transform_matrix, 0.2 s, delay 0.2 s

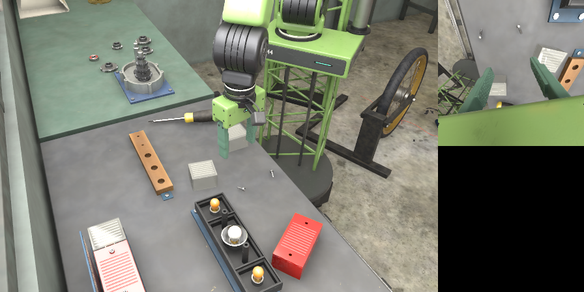R 791 101 1004, 1 0 -100, 93 -36 0, 73. Base. Camera 1406 381 1566, -68 -36 -64, -47 88 0
matrix: 0.364 0.931 0.007 0.791 0.931 -0.364 0.004 0.101 0.006 0.005 -1.000 1.004; gripper: 0.073
base: 0.000 0.000 0.000

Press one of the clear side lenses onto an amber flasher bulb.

matrix: 0.592 0.806 0.002 0.715 0.806 -0.592 0.001 0.058 0.002 0.001 -1.000 1.002
